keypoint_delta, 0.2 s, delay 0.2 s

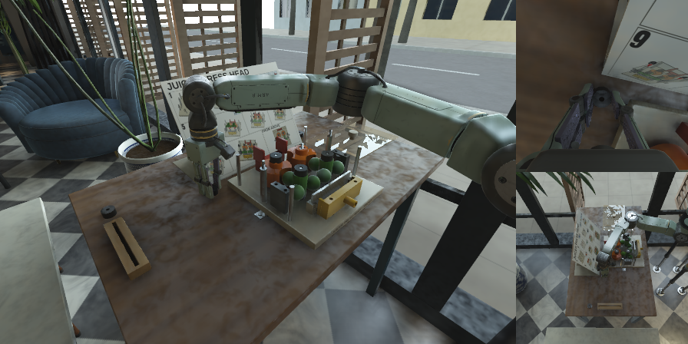R -130 397 547, 0 100 0, 59 0 81, 29. Base. Camera 422, -1 54 84, 100 1 0

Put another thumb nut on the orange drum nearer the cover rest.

R500482500506500507496500492
